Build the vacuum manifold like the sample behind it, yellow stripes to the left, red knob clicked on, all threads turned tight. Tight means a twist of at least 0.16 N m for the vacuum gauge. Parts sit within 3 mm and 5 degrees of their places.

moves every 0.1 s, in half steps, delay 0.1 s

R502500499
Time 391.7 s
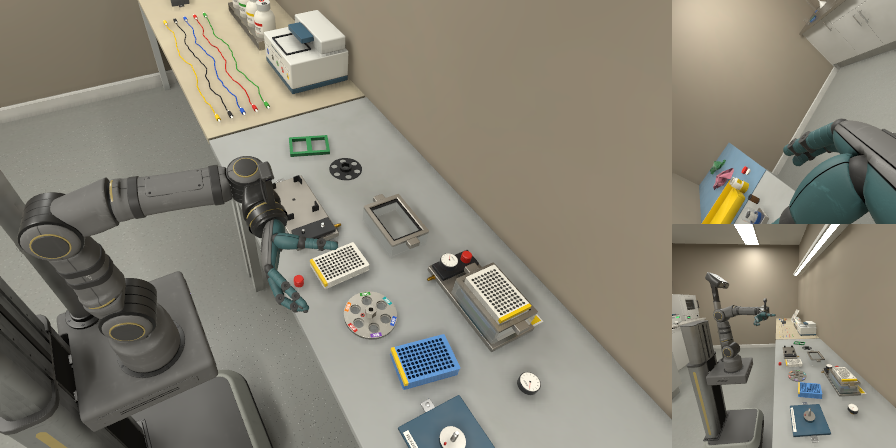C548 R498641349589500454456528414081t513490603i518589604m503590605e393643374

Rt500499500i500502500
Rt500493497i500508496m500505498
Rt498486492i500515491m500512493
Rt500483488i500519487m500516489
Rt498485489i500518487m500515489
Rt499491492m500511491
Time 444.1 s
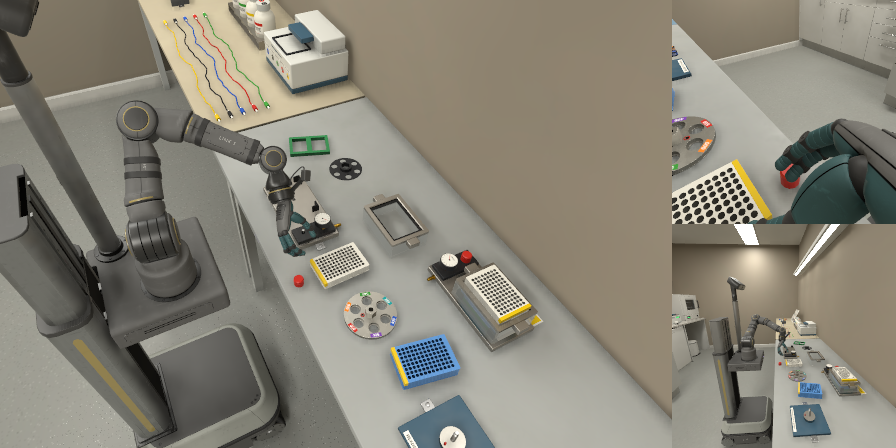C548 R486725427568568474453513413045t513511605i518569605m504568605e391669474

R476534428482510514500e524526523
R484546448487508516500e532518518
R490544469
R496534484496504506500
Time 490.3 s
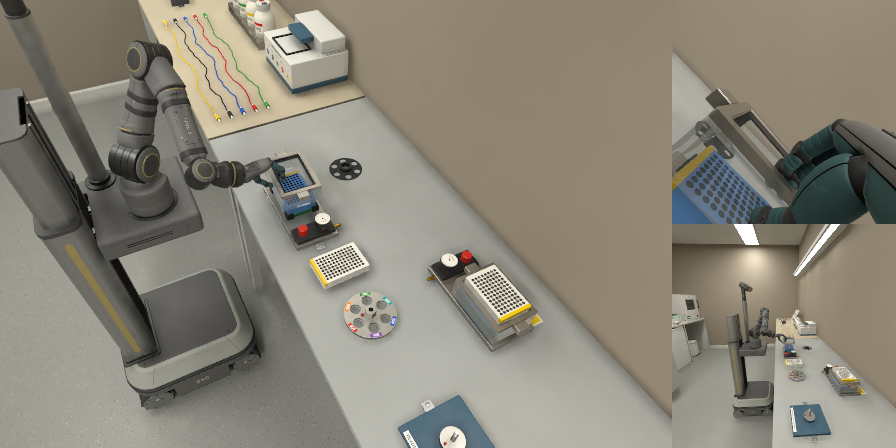C548 R466718481547585523576448538017t514519604i518549605m504549605e392651515

hold
hold
hold
hold
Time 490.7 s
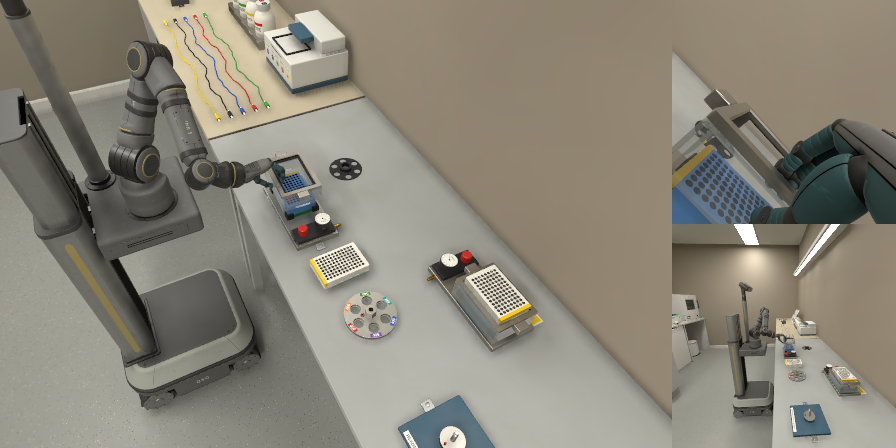C548 R466718481547585523576448538017t514519604i518549605m504549605e392651515

R499502498501500497500
R497506497502498495500
R494514496503498492500
R492518497503498490500
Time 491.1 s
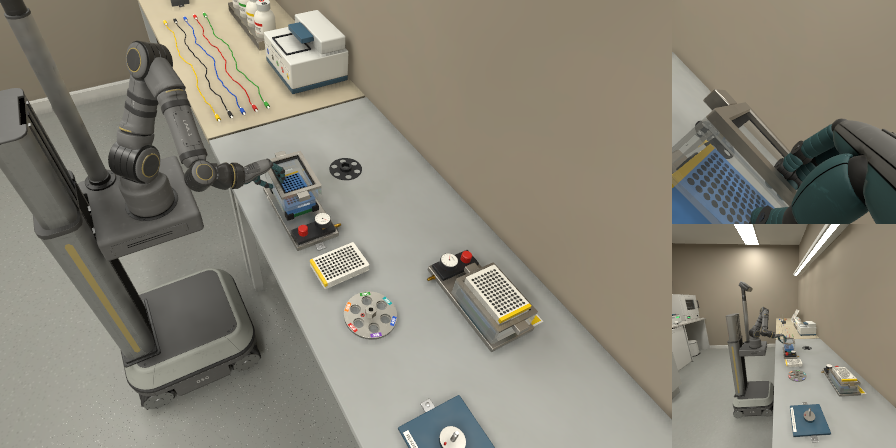C548 R466718481548584524576446538017t514519604i518549605m504549605e392651514

R492522497504498488500
R495522498504498488500
R497518499505498490500
R500512500503500492500t499516496
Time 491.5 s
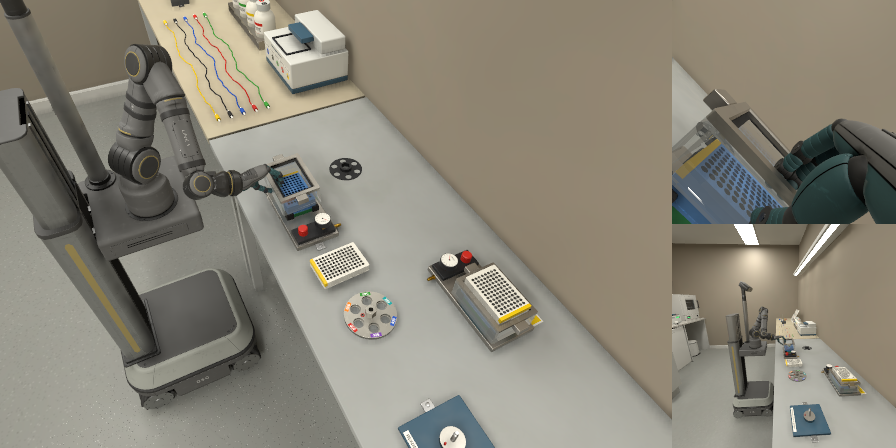C548 R465723480553580526571440537017t514519604i518549605m504549605e394649506

R500506500
hold
hold
hold
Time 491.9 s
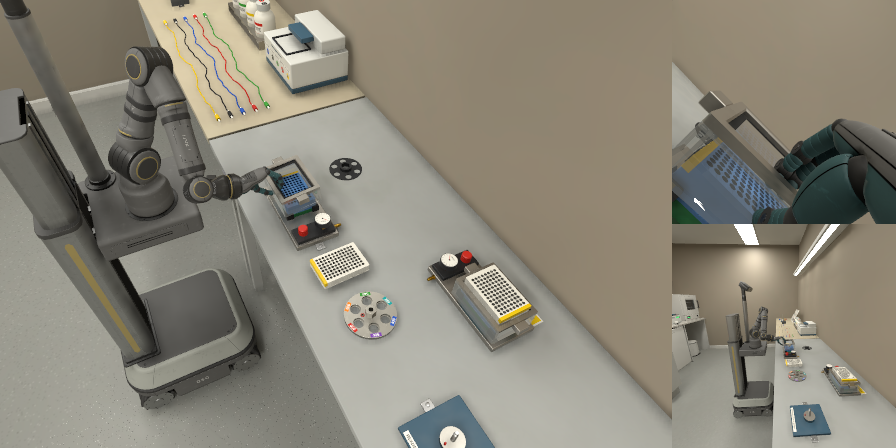C548 R465724480555579527570439537017t512520604i518549605m504549605e395649505

R500500500
R498502501503500501500
R498506501
R500508500
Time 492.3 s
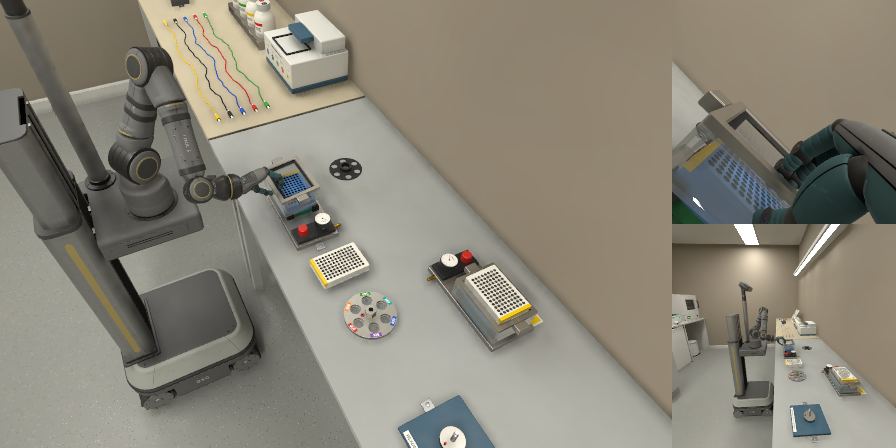C548 R465724481554579528571439536017t512520604i518549605m504549605e395649505

R500510500
R503510501
R505508502500500500500
R508506503500500504500t502516496i499492497
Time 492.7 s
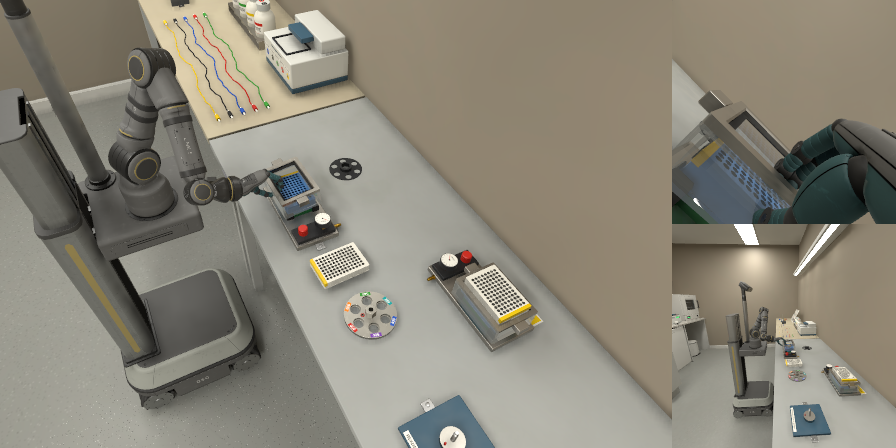C548 R465726481554579528571439536017t512520604i518549605m504549605e397649504

R510508503495500510500
R508508503494500513500
R507510502492500514500
R505510502494500511500
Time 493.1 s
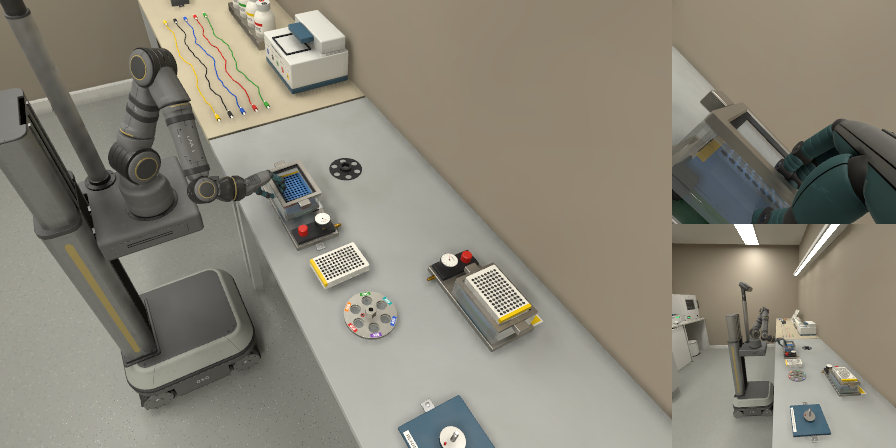C548 R466728481549583526574444537017t512519604i518549605m504549605e397650505

R503512501
R500512500
R499510498
R500498500
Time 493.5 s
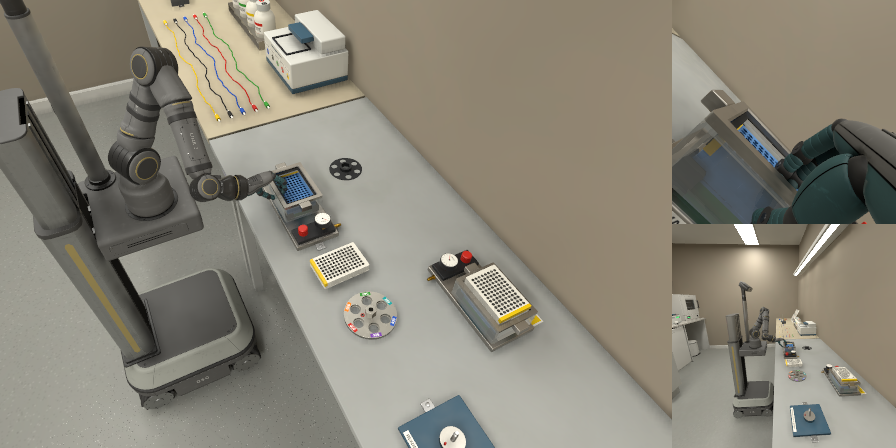C548 R466729481546585524576448539017t512520604i518549605m504550605e397650507

hold
hold
hold
hold
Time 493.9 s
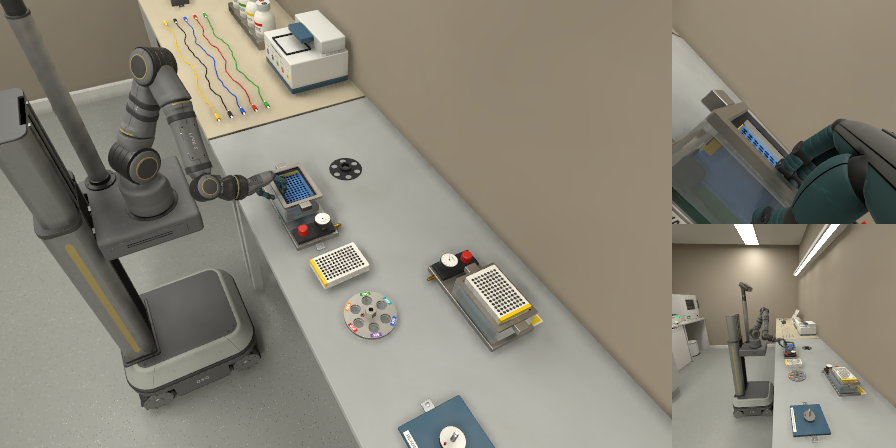C548 R466729481546586524576448539017t512520604i518550605m503550605e397650507

hold
Rt501511498i500494498m500495498
Rt500503500i500498500m500498500
Rt500499500i500501500m500501500
R502498499t500499500i500501500m500501500
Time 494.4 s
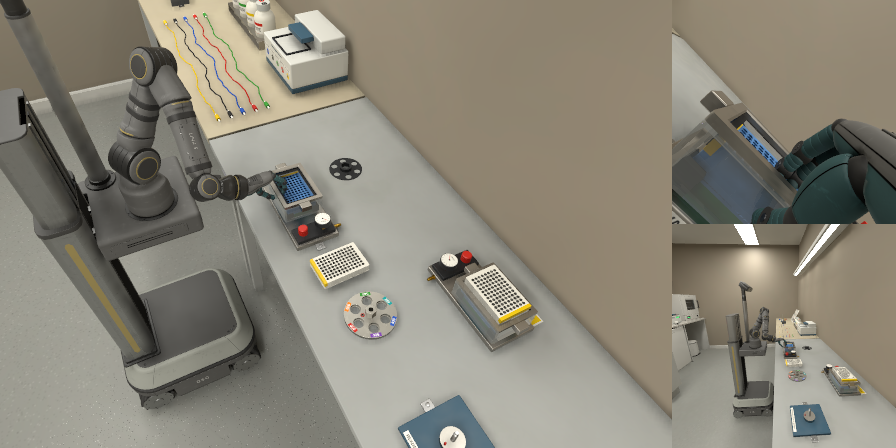C548 R466729481546586524576448539018t512519605i518550606m503550605e397650507

Rt500499499i500502499m500502499
Rt500499500i500503500m500503500
Rt500495500i500508500m500509500
Rt500491500i500514500m500513500
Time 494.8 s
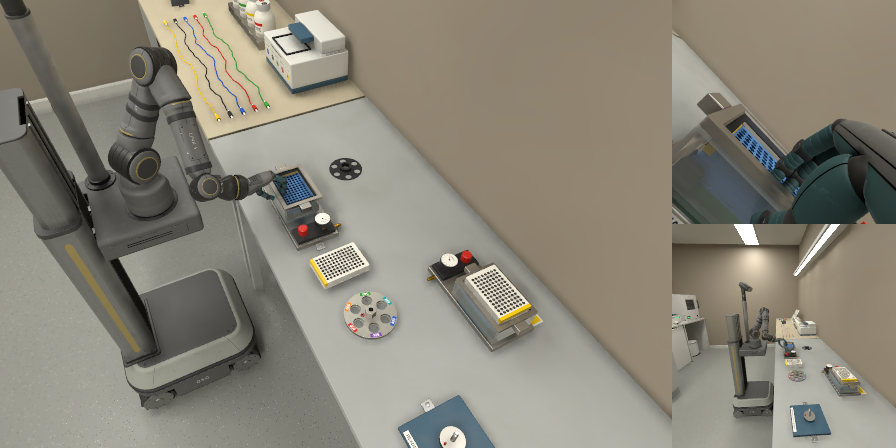C548 R466729481546585524576448539024t512517604i518553605m503553605e397650507

Rt500494500m500511500
Rt500498500
R500498500t500503500i500502500
R500492500t501498500i500505500m500506500
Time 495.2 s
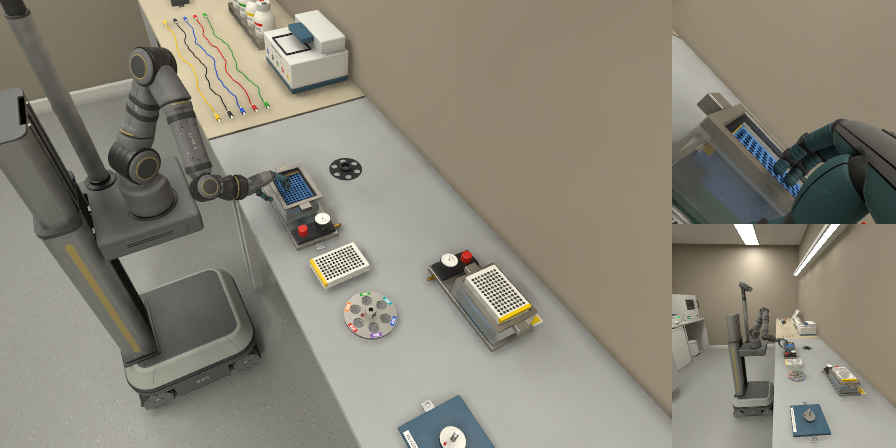C548 R466729481546585524576448539042t512510604i518565605m503565605e397650507

R500482500t500491500i500511500m500511500
R503460497502502499500t500485500i500516500m500516500
R508440493506504498500t500482499i500518499m500518500
R517422478512516491500t500482497i500517497m500518499
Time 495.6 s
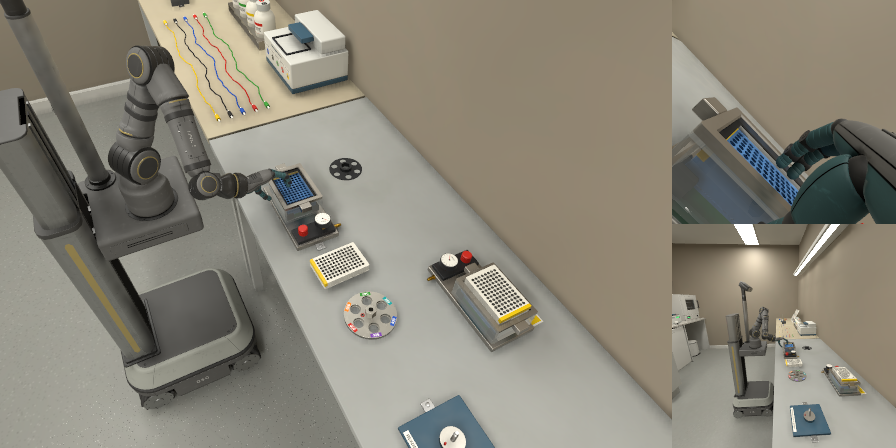C548 R466726481546585524576448539058t512504605i518575606m503575605e394649507

R528416461519528482500t500482494i500517494m500518495
R543426440527546470500t500486494i500513494m500514494
R558444422532558462500e496488463
R570468409529570465500
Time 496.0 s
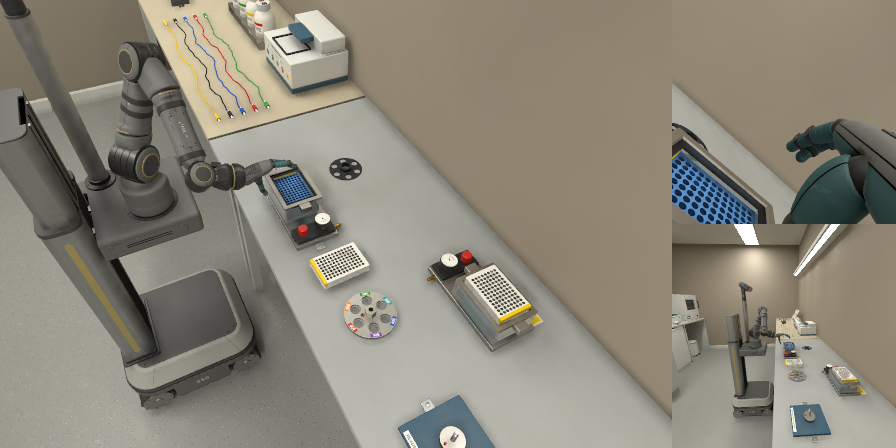C548 R472712475559577524575436519081t513482599i518597600m503597601e389647507

R578484401524576474500
R581494398520580490500
R583500399520582507500
R585504399525580527500
